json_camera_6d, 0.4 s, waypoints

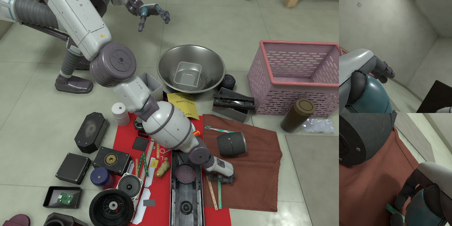R 230 313 990, 2 77 63, 99 7 -12, 2, tips 24 42 133, 27 75 135, 8 54 93. L -87 -460 1109, 7 90 -43, -92 23 33, 119, tips 21 13 152, 30 -130 154, 6 -130 154. Camera 992, 0 -57 -82
{"right": {"position": [0.230, 0.313, 0.990], "rotation": [0.138, -0.631, 0.763, 0.990, 0.072, -0.119], "gripper": 0.002, "thumb": [0.024, 0.042, 0.133], "index": [0.027, 0.075, 0.135], "middle": [0.008, 0.054, 0.093]}, "left": {"position": [-0.087, -0.460, 1.109], "rotation": [-0.394, -0.371, -0.841, -0.916, 0.231, 0.327], "gripper": 0.119, "thumb": [0.021, 0.013, 0.152], "index": [0.030, -0.130, 0.154], "middle": [0.006, -0.130, 0.154]}}

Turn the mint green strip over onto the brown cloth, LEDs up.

{"right": {"position": [0.229, 0.315, 0.991], "rotation": [0.137, -0.631, 0.764, 0.990, 0.072, -0.119], "gripper": 0.003, "thumb": [0.024, 0.042, 0.133], "index": [0.027, 0.075, 0.135], "middle": [0.008, 0.054, 0.094]}, "left": {"position": [-0.087, -0.461, 1.110], "rotation": [-0.394, -0.371, -0.841, -0.916, 0.231, 0.327], "gripper": 0.119, "thumb": [0.021, 0.013, 0.152], "index": [0.030, -0.130, 0.154], "middle": [0.006, -0.130, 0.154]}}
